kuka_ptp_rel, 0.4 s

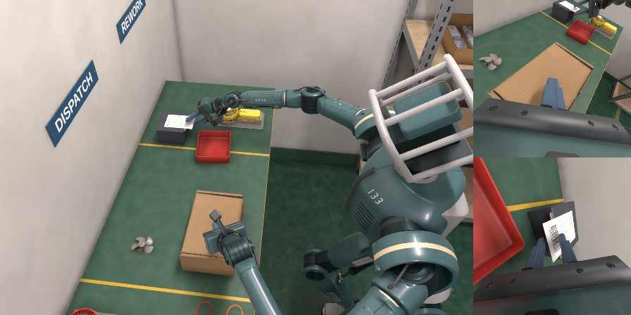R joints 67 52 -72 48 -78 27 -112, 704 -492 76, 82 9 -56, 57 0 82, 28. L joints 67 44 -72 106 -101 41 -5, 523 37 142, 39 -72 -58, -88 -47 0, 0. Torso joints 326. Base. Camera 389 685 1120, 8 -69 -72, -99 -11 0

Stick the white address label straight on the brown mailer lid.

R: PTP_REL {A1 0.32, A2 -0.77, A3 0.29, A4 -1.24, A5 0.31, A6 0.45, A7 -0.81}
L: PTP_REL {A1 0.45, A2 0.17, A3 5.31, A4 -12.92, A5 21.73, A6 8.86, A7 -27.50}
